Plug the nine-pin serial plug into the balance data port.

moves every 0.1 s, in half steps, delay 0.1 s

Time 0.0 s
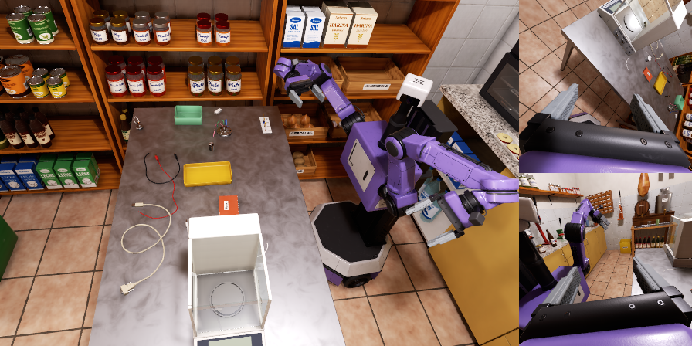C548 R565681506545510411411499454094e594711608 L626688372434575493444457571094e635677449

hold
B504500506
B514500520
L499500498 B528501540
R493504495 L495502496 B540502556
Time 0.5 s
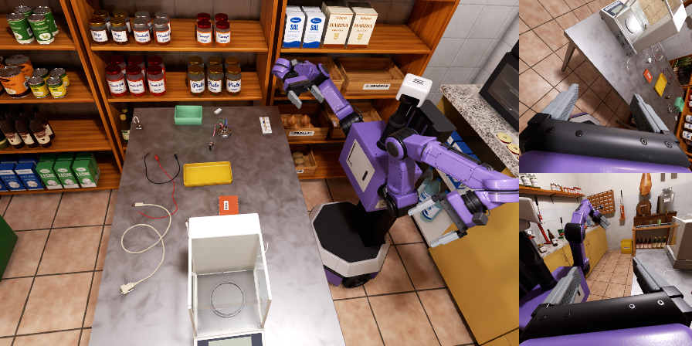C548 R561680500549510414413498450094e584711604 L629687370434574489441457568094e633677447

R492504493 B545503564
B544502561
R504498499 L504500500 B537502552
B526501535
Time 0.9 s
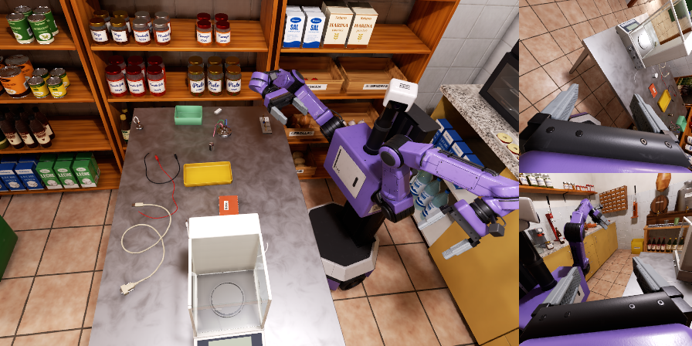C548 R544681475565510424424499435094e551711584 L635688359438575478429457556094e626677437

B512500517
R504498505 L501498504
hold
hold
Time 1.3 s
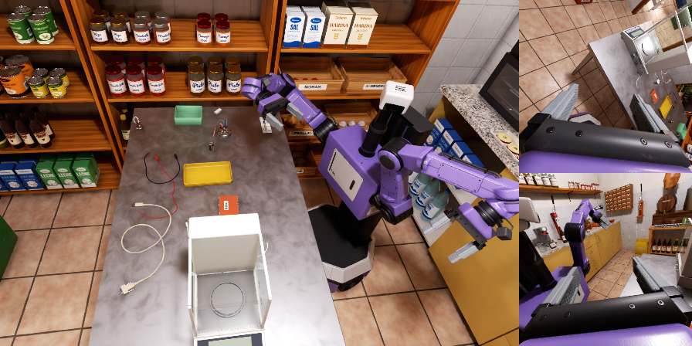C548 R543681474566510425425499434094e546711580 L635688359438575477428457555094e625677436

R498500499 L497502497
hold
hold
hold
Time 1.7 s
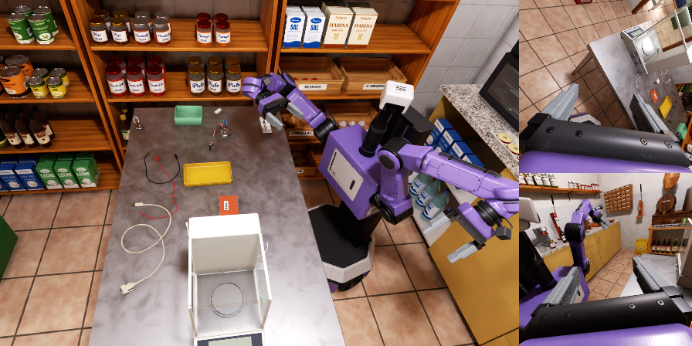C548 R543681474565510425425499434094e546711580 L635688358438575477428457555094e625677436

hold
hold
R500496500 L500498500
R500490500e500490500 L500490500e500490500
R500478500e500478500 L500478500e500478500
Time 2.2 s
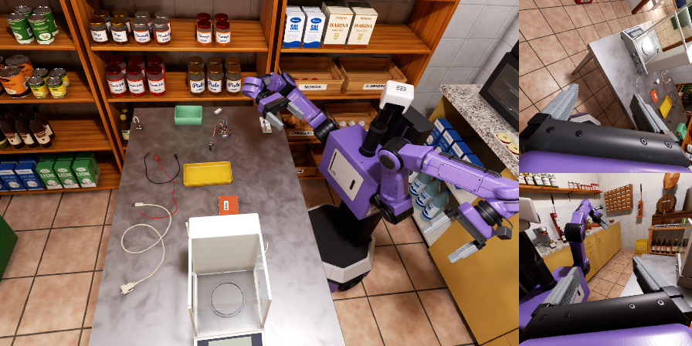C548 R543680474565510425425499434094e546711580 L635687358438575477428457555094e625677436

R500464500e500464500 L500464500e500462500
R500452500e500452500 L500450500e500452500
R500440500e499444498 L500438500e504444501
R500432500e501438496 L500432500e509440502
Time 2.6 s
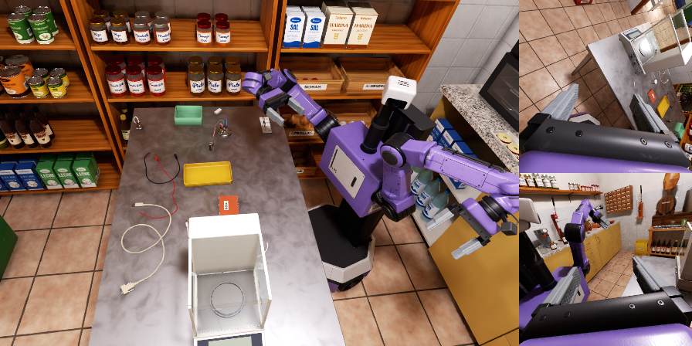C548 R543673474565510425425499434094e546704580 L635680358438575477428457555094e625670436

R500434500e501440498 L500434500e506440500
R502438499e500442500 L502440499e502442501
R502444499e500444500 L500444500e500442500
R500444500e500444500 L500444500e500444500
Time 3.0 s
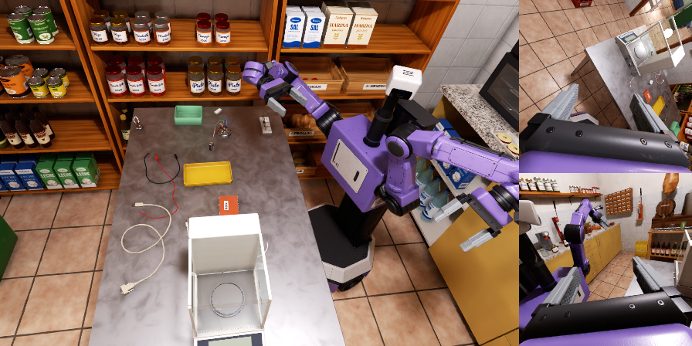C548 R543662473565510425425499434094e546694579 L635669358438575477428457555094e626660436

R500446500e500444500 L500446500e498446501
R500444500e500444500 L500444500e500446500
R500446500e500446500 L500446500e498446501
R500444500e500444500 L500444500e500444500
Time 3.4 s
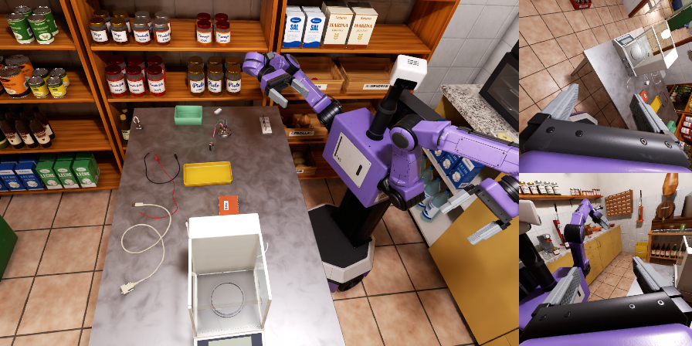C548 R543653473565510425425499434094e546685579 L635660358438575477428457555094e626652436

R500442500e500444500 L500442500e500444500
R500444500e500444500 L500444500e500444500
R500444500e500444500 L500444500e500444500
R500446500e501444502 L500446500e498444501
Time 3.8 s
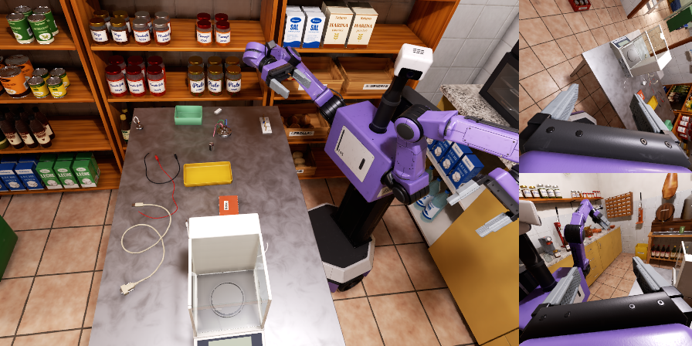C548 R543644474565510425425499434094e546676579 L635651358438575477428457555094e626643436

R500444500e501444502 L500444500e500444500
R501444502e500444500 L500444500e500444500
R501444502e500446500 L501444502e500444500
R500444500e500446500 L501446502e500444500
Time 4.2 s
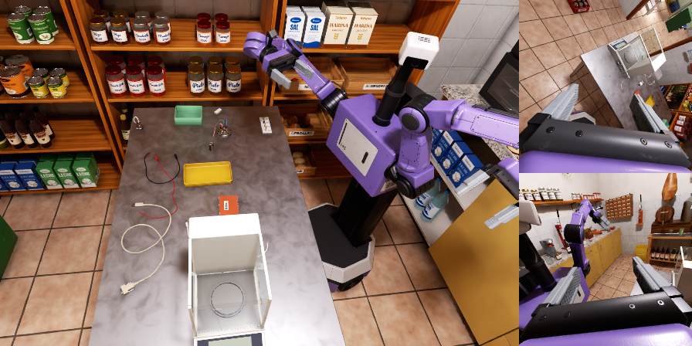C548 R543635474565510425425499434094e546667579 L635642358438575477428457555094e626634436

R500446500e500444500 L500446500e500444500
R500450500e501446502 L500450500e496446499
R500458500e499450504 L500456500e491448498
R500468500e499462504 L500468500e491460498
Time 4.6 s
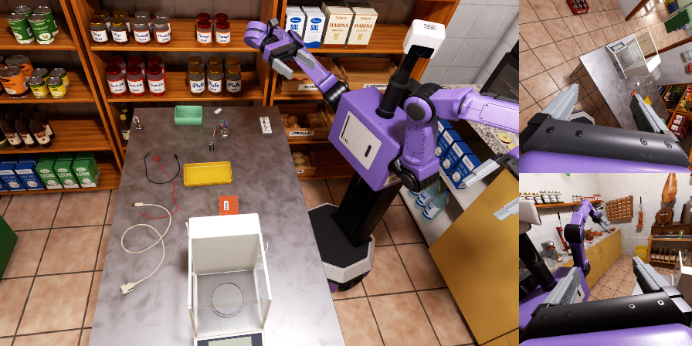C548 R543628474565510425425499434094e546659580 L635635358438575477428457555094e626625436

L500482500
hold
hold
hold
R502498499
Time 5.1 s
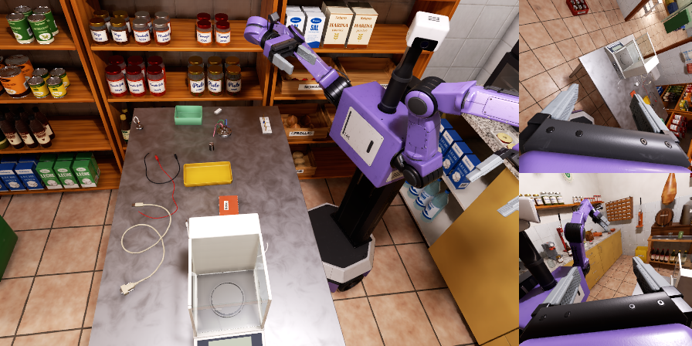C548 R543626474565510425425499434094e546656580 L635633358438575477428457555094e625622436

hold
hold
B502500503
B509500513
B519500529
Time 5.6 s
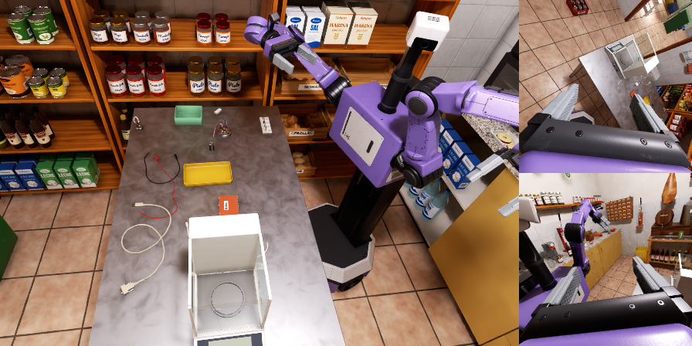C548 R543625473566510426425499434094e544656579 L636633358438575476428457555094e624622435

L497502497 B530501546
R491504490 L496502493 B539502560
B546503571
B550504577
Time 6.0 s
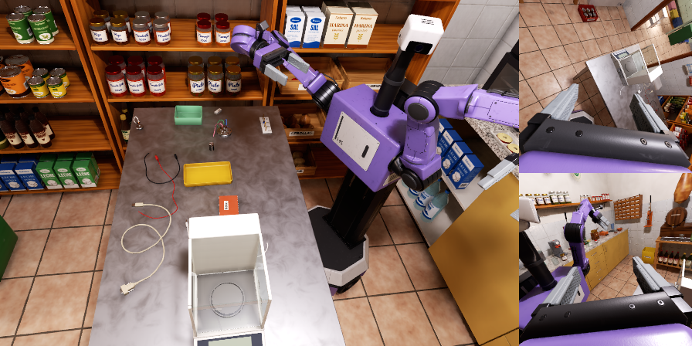C548 R533626447578510438438499422094e521656557 L644633351443575466419457541094e621622427

B553504581
R504498498 L504500500 B553504580
B552504576
B547504570
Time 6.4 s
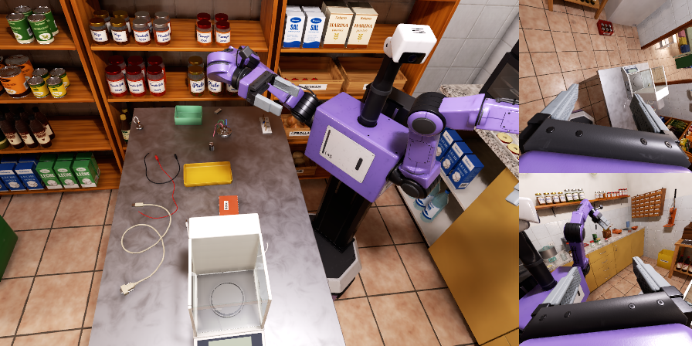C548 R528626414590510456456499410094e492656518 L658633344452575454412457523094e619622413

L502500500 B541503560
R503498505 B532502547
B522501531
L501498506 B511501516
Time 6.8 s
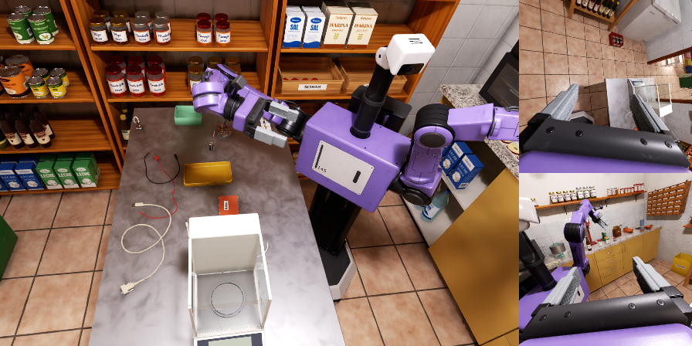C548 R528626395594510467467499406094e478656490 L665633341457575449410457512094e618622404

R500498510 L499498506
hold
hold
hold
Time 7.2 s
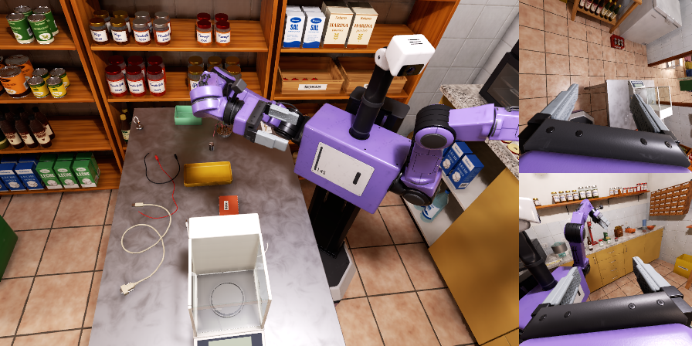C548 R528626395594510468468499405094e478656489 L666633342458575449410457512094e618622403

hold
hold
hold
hold
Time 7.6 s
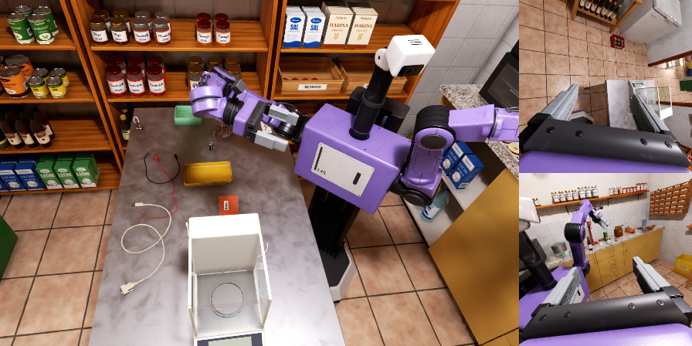C548 R528626395594510468468499405094e478656489 L665633341458575449410457512094e618622403

E489505
E465518
E432535
E397554
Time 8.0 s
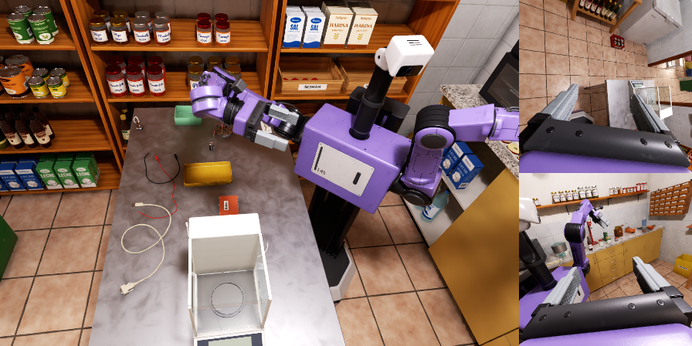C548 R528626395594510468468499405094e478656489 L666633341458575449410457512094e618622403

E369568
E353576
E352576
E365570
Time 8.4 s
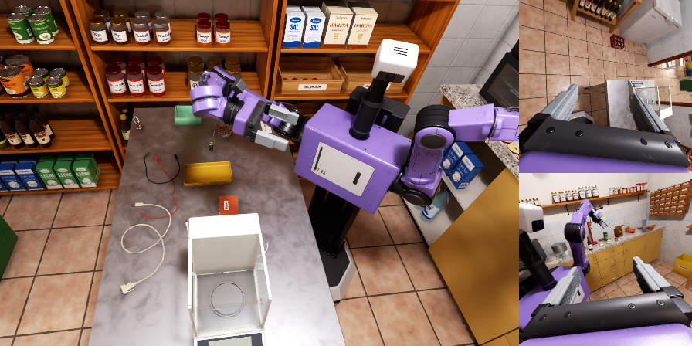C548 R528626395594510468468499405094e478656489 L665633341458575449410457512094e618622403

E391556
E427538
hold
hold
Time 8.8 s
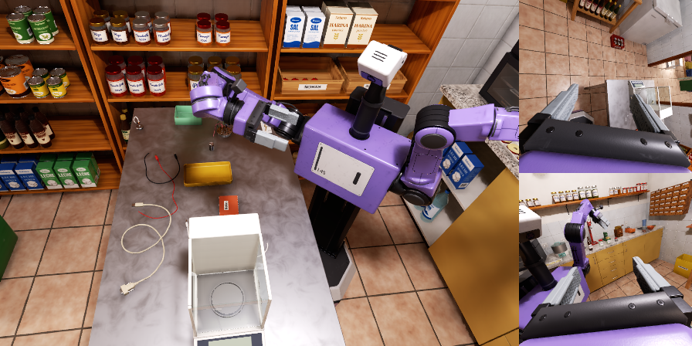C548 R528626395594510468468499405094e478656489 L666633341458575449410457512094e618622403

hold
hold
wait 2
R493496490499504496500
R484492476497508492500
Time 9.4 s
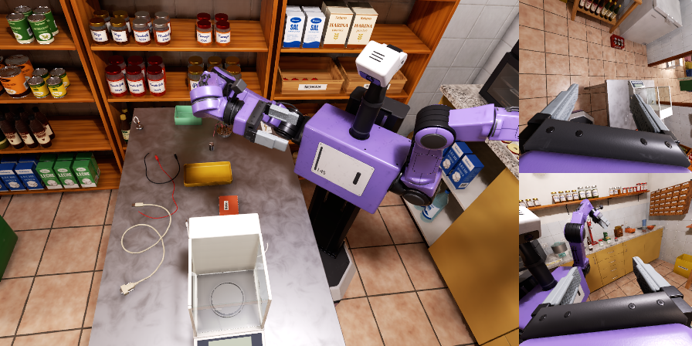C548 R528626395594509468468499405094e478656489 L666633341458575449410457512094e618622403

R469488457493516485500
R455482440490522479495
R436478419487530471500
R418476404484538465497
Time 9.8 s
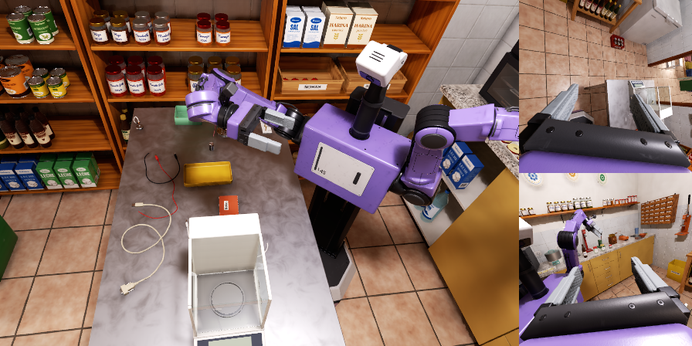C548 R522623386591498458458498409089e477657487 L666633341458575449410457512094e618622403

R398480390484548462500
R379488386485556464497
R365500389489560465500
R355514397494562469500
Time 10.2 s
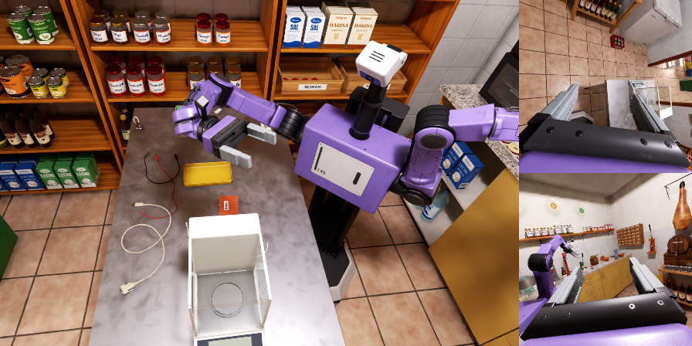C548 R502621367570475434432503427083e475660483 L666633341458575449410457512094e618622403

R348530407498562473500
R344542414502562477495
R343556424505562480500
R345566434508560483500
